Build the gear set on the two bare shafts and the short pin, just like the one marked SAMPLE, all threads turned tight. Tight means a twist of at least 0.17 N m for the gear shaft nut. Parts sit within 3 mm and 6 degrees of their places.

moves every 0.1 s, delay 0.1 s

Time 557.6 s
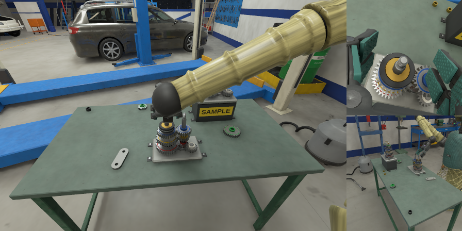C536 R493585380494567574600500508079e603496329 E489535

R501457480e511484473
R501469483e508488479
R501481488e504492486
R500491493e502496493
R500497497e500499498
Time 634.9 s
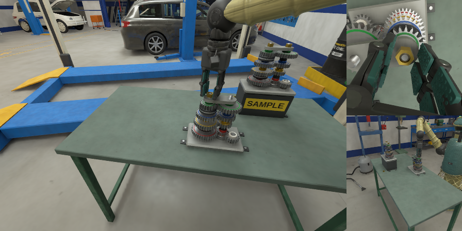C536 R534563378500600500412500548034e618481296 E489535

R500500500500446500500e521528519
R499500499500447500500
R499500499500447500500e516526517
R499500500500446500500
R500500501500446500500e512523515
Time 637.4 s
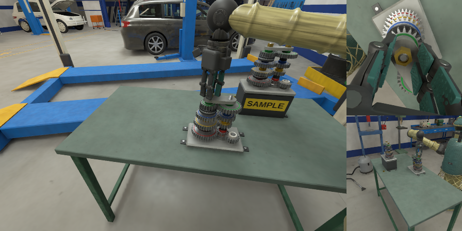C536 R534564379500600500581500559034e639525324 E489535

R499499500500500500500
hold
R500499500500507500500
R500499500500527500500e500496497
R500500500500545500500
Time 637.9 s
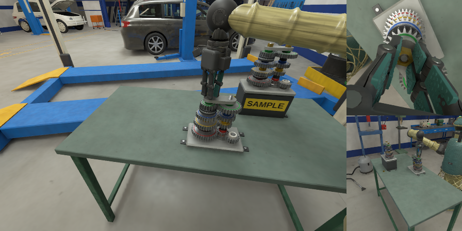C536 R534564378500600500586500552018e639525324 E489535

R500500500500552500500
R500500500500554499500e498487492
R500500500500554499500
R500500500500554499500e497486492
R500500500500553499500
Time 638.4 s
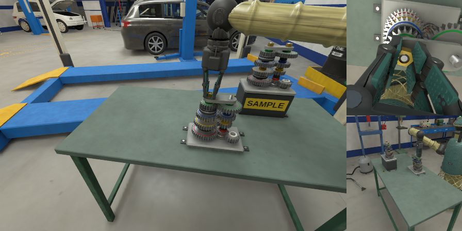C536 R534563378500600500590500457018e638518320 E489535

R500500500500553499500e496485492
R500500500500554499500
R500500500499554499500e495484491
R500500500499554499500
R500500500499553500500e493482490
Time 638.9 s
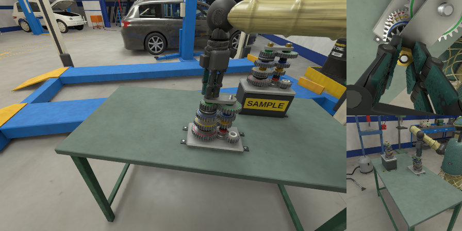C536 R534563379500600500512500401018e636510315 E489535

R500500500500553499500
R500500500500553499500e492481489
R500500500499554500500
R500500500499554500500e489479488
R500500500500553499500
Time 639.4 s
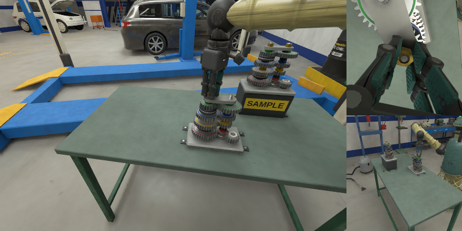C536 R534564378499600500423499437018e632500309 E489535

R500500500500553499500e486477486
R500500500499554499500
R500500501499554499500e481474484
R500500500500553499500
R500500500500553499500e477473482
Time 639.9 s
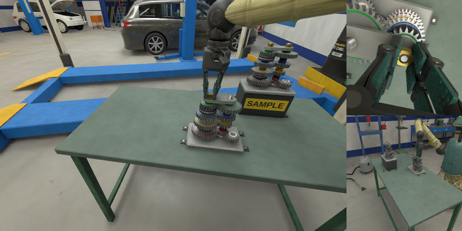C536 R534564379499600500405499531018e624488301 E489535

R500500501500554499500
R500500501500554499500e470471481
R500500501500553499500
R500500501500547499500e467475482
R500500501500527499500
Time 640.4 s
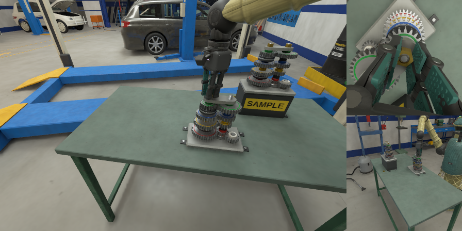C536 R534564378499600500474499597018e609473291 E489535

hold
R501500501500501499500
hold
hold
R500500500500500500500
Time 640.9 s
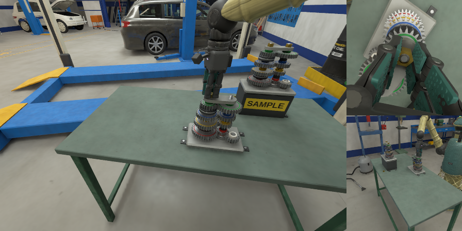C536 R534564378499600500490500599018e604469288 E489535

hold
hold
hold
R500500500500500500500
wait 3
R500500500500500500515
hold
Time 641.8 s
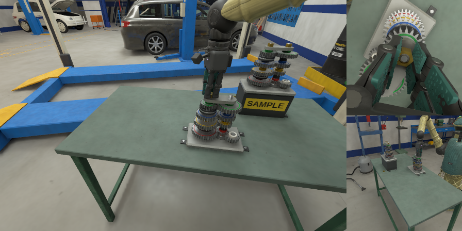C536 R534564378499600500491500600018e604469288 E489535

hold
hold
R499500500500498500500
R500500500500480499500
R500499500500459499500e527521517
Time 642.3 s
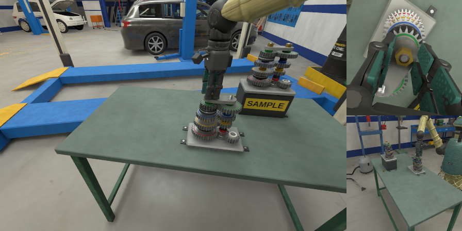C536 R534564378499600500490500599034e604469288 E489535

R500500501500449500500
R501500501500447501500e533530521
R499500499500446500500e530530521
R499500499500447500500
R500500500500447500500e521528519
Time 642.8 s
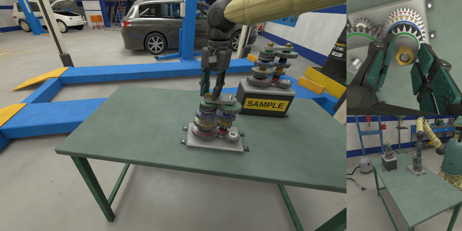C536 R534564379500600500416500554034e620483298 E489535

R499500500500446500500
R500500500500446500500e516526517
R499500500500447500500
R499500499500447500500e513524515
R499500499500447500500
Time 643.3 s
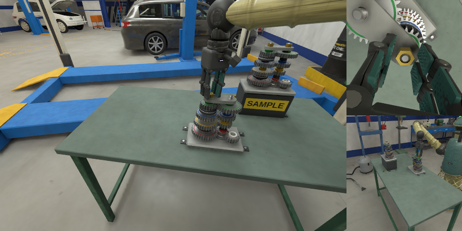C536 R534564379500600500409500457034e629496307 E489535

R500500500500446500500e510522514
R500500500500447500500
R500501500500447500500
R499500499500446500500e506519512
R499500500500446500500
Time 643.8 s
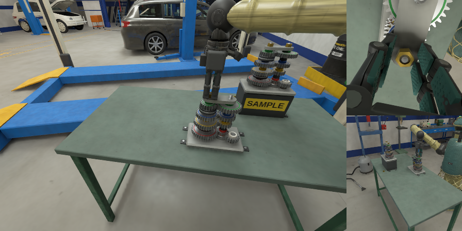C536 R534564379500600500487500401034e634507313 E489535

R500500500500447500500
R500500500500447500500e505516509
R499500499500447500500
R499500500500446500500e504516509
R499500500500446500500
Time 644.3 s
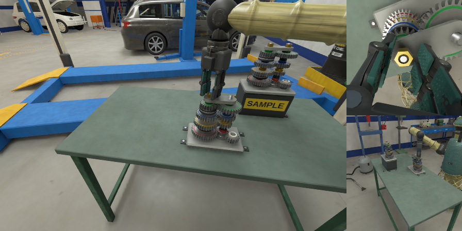C536 R534564378500600500577500436034e637516319 E489535

R500500500500447500500
R500500500500447500500e503515508
R499499499500446500500
R499500500500448500500
R499500500500465500500
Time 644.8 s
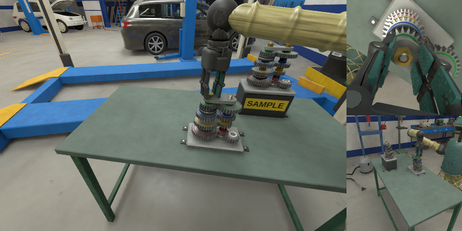C536 R534564378500600501595500531034e639524323 E489535

R500500499500486500500
hold
hold
R499500500500501500477
hold
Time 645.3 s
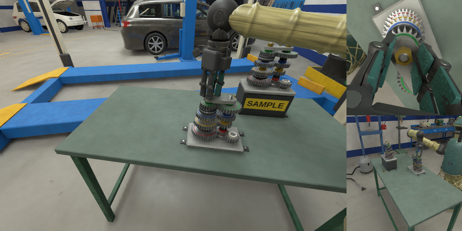C536 R534564378500600501580500560034e639525324 E489535

hold
hold
R500499500500501500500
R500499500500518500500e499499500
R500499500500539500500
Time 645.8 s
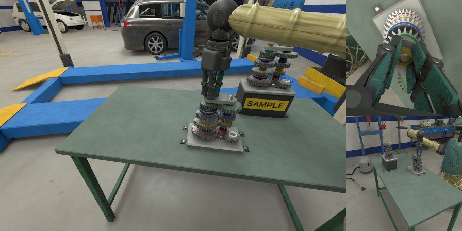C536 R534564378500600500581500559018e639525324 E489535

R500499500500551500500
R500499500500554500500e498487493
R500499500499554500500
R500499500499554500500
R500499500500554499500e497486492
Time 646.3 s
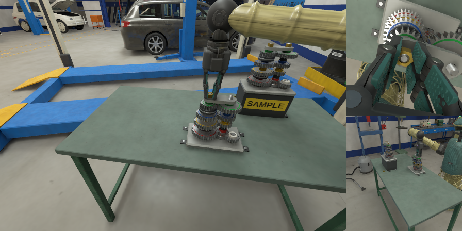C536 R534564378500600500597500475018e638520321 E489535

R500499500500554499500
R500499500500553499500
R500499500500554499500e495484492
R500500500499554499500
R500500500499553499500
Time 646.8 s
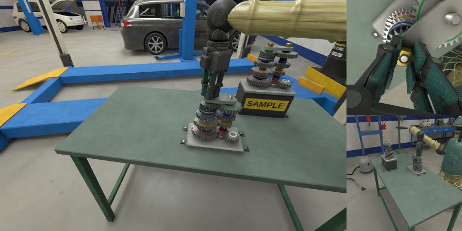C536 R534564378500600501530501405018e636512316 E489535

R500500500499553499500e493482490
R500500500500554499500
R500500500500554499500e491481489
R500500500499553499500
R500500500499553500500e489479487
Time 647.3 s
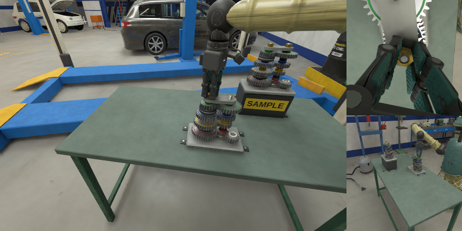C536 R534564379500600500435500424018e632502310 E489535

R500500500500554500500
R500500500500554499500e485476485
R500500500500554499500
R500500500500554499500e481474484
R500500501499553499500
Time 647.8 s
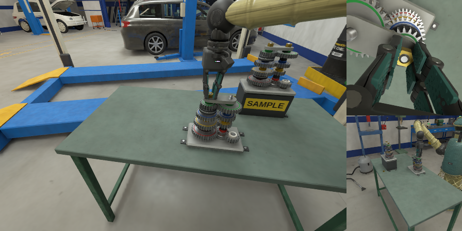C536 R534564378499600500401499514018e625489302 E489535

R500500501499553499500e475472482
R500500501500554499500e472472481
R500500501500554499500
R500500501500552499500e465471480
R500500501500535498500
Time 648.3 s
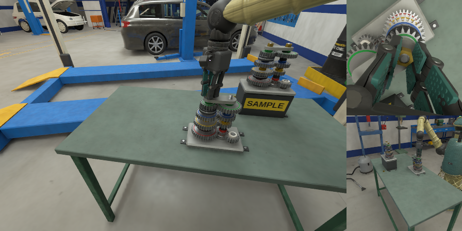C536 R534564379498600500459500591018e612475293 E489535

R500500501500514499500
R500500501500503499500
hold
R500500500500500500500
hold
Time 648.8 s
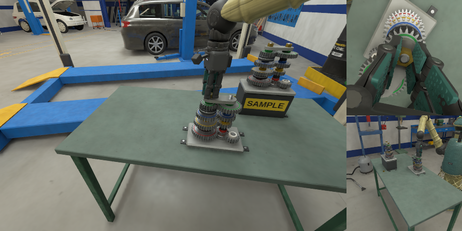C536 R534564378499600500490500600018e605470289 E489535

hold
hold
R500500500500500500500
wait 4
R500500500500499500515
hold
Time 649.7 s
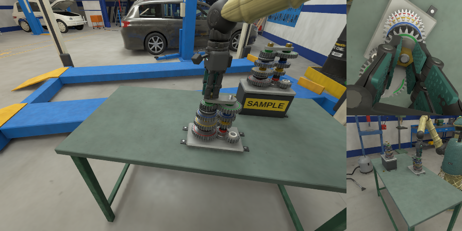C536 R534564378499600500491500600018e605470289 E489535

hold
hold
R499499500500489500500
R500499500500468500500e522517513
R500500500500452500500
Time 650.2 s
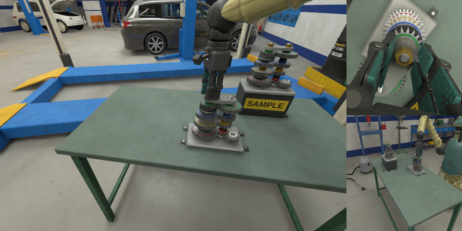C536 R534564378500600500478500598034e606471290 E489535

R501501500500446500500e532529521
R499500500500446500500
R499500500500447500500e526529520
R499500500500447500500
R500500500500446500500e521528518
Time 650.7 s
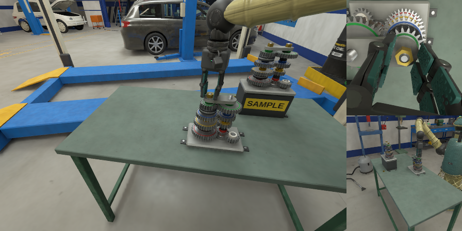C536 R534564379500600500406500534034e621485300 E489535

R500500500500447500500
R500500500500447501500e516525515
R499500499500446500500
R499500499500447500500e511522514
R499500500500447500500
